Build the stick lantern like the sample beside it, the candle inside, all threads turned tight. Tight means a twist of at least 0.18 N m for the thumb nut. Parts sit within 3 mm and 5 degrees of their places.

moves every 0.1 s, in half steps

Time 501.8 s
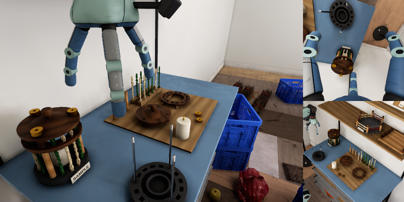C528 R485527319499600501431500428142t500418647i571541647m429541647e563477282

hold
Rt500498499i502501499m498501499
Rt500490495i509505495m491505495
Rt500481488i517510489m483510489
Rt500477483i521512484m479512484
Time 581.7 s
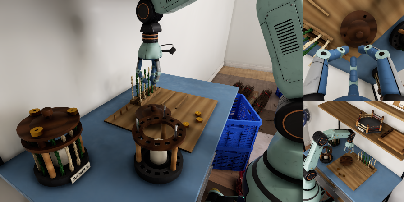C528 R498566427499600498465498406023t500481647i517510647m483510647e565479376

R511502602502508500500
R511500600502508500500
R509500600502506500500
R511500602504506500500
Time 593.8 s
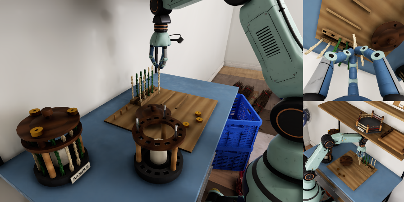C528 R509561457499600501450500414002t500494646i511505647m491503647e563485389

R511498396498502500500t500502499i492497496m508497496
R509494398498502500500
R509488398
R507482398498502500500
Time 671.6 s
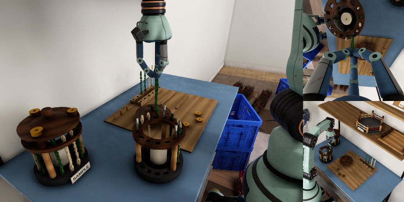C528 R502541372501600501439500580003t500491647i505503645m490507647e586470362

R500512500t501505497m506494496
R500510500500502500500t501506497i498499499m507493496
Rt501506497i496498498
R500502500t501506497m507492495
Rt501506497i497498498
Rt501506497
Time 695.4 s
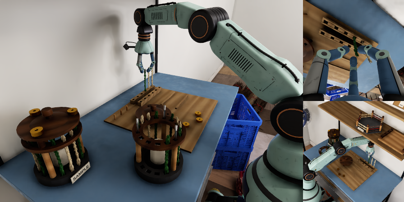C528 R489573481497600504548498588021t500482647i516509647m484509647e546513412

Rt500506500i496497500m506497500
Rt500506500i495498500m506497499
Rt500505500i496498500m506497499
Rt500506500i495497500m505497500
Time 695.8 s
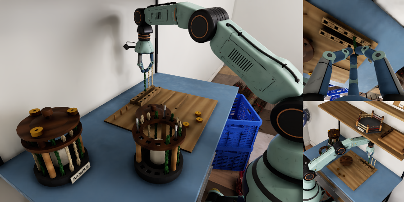C528 R489573481497600504548498588007t500490647i512506647m490506647e546513412

Rt500506500i500500499m501500500
Rt500503498i495498497m505498497
Rt500503496i491496495m508496494
Rt500502497
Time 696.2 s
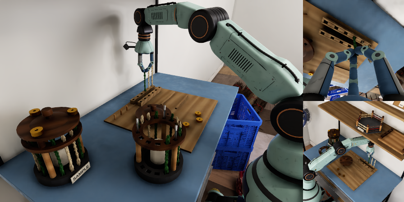C528 R489573481497600504548498588003t500494646i511505647m491504647e546513412

Ri492497496m507497496
Rm507498497
hold
R500498500i493498497
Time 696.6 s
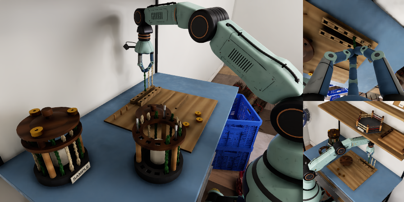C528 R489573481497600504548498588003t500494645i510504646m491504646e546513412

R500486500
R500472500
R500458500
R500450500
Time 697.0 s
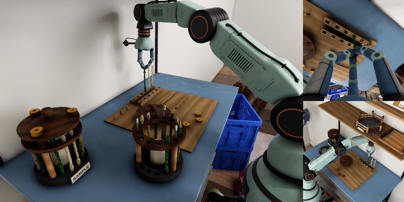C528 R488567481497600504548498588003t500494645i511504646m491504646e546514412

R500458500
R502470498500498498500
R512484486500496498500
R523496467500492500500
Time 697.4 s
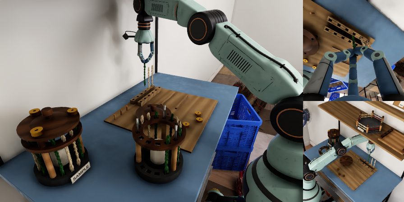C528 R489560480498600504547498588003t500494645i511504646m491504646e546513412

R538500445500486500500
R550502428500482500500
R558502418500480500500
R559502416500480498500
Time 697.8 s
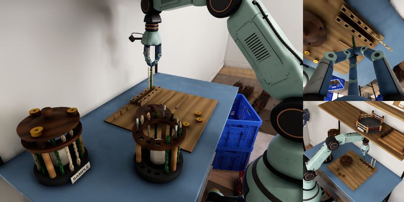C528 R499561465497600504535497593003t500494645i511504646m491504646e557492396

R557500412500478498500
R551498410498478498500
R543492407498478498500
R535486405498476498500i492498496
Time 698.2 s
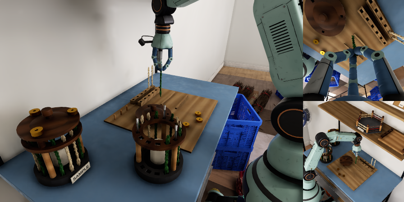C528 R510560445497600504519497598003t500494645i511504646m491504646e569478380

R527478403498476498500
R519472403500476498500
R507468404500476498500t500502499
R499464404498476498500
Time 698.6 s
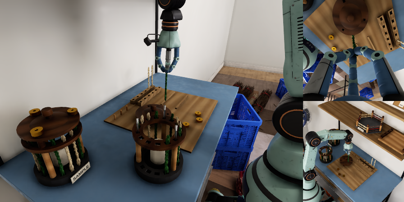C528 R514554424497600504500496600003t500494645i510504646m491504646e580472366

R491460406498478498500
R487456406498478498500
R485454406498478498500
R485456408498478498500
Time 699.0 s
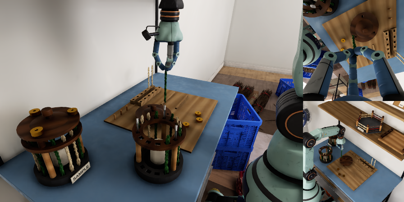C528 R512545403497600504483496599003t500494645i510504646m491504646e589470360

R483456406498478498500m508498496
R483456406498478498500
R483456408498478500500
R483458406498478500500
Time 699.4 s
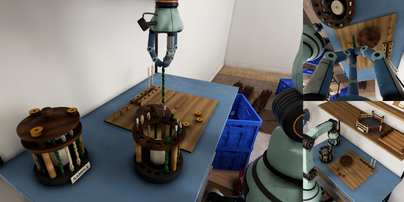C528 R509536383497600504467496594003t500494645i510504646m491504646e594469360

R477466403498478498500
R471480403498478498500
R463502407498478498500
R459520409498478498500
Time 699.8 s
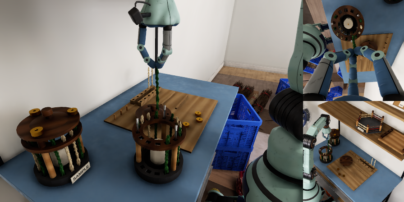C528 R503532362498600503451496587003t500494645i510504646m491504646e590470362

R460528419498480500500
R462532429498484500500
R470528451498490500500
R481520471498494500500
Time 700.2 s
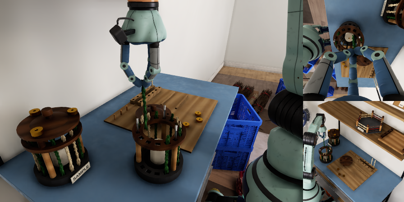C528 R495538347498600503441497581003t500494645i510504646m491504646e581471361

R494510488
hold
R500500500
hold
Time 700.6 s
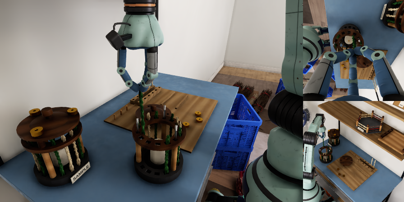C528 R494539346498600502440497580003t500494645i510504646m491504646e580471361

R498502500
R492502502
R488504502
R490504500
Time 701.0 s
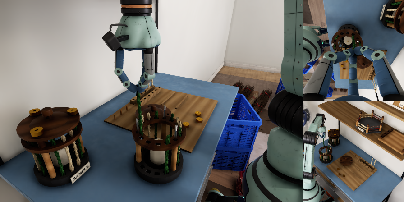C528 R492540346498600502440498580003t500494645i510504646m491504646e579472361

R496504500i492497496
R500506500
R500508500
R500510500
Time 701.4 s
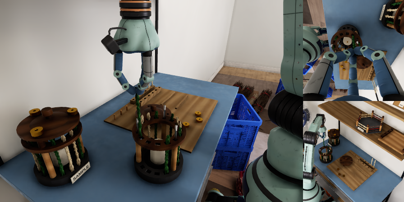C528 R492541346498600502440497580003t500494645i510504646m491504646e578472361

R500510502
R500506502
R500502500
hold
hold
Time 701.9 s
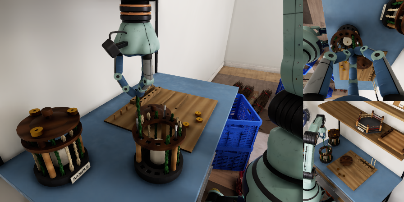C528 R492543346498600502440497580003t500494645i510504646m491504646e578472361

R504518500500498504500
R508536498500498506500
R510544498502500506500
R506548498502500504500
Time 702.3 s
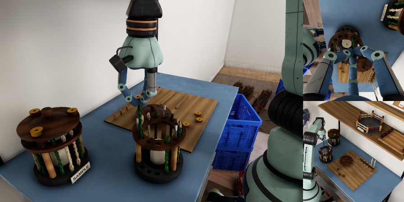C528 R493550346494600503440494580003t500494645i510504646m491504646e580471361

R504560500
R502568500
R500562500
R500552500
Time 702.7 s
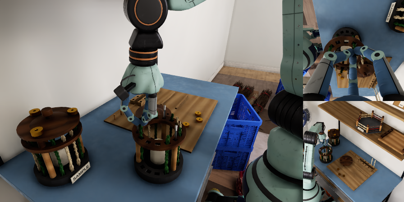C528 R494564346494600503440494580003t500494645i510504646m491504646e577472361

R500538500
R500524500
R500518500
R500516500
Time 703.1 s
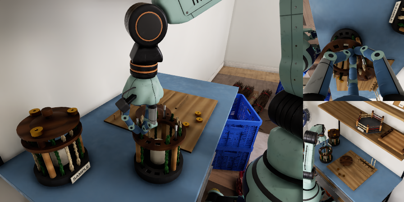C528 R494570346494600503440494580003t500494645i510504646m491504646e575473360

R500508500
R500502500
hold
hold
R500506500
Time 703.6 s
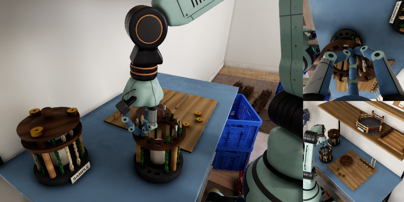C528 R494570346494600503440494580003t500494645i510504646m491504646e575473360

R500512500t500501499i494498497m506499497
R500510500t500501500i498499499m502500499
Rt500499500i501501500m499501500
Rt500497500i503502500m497502500
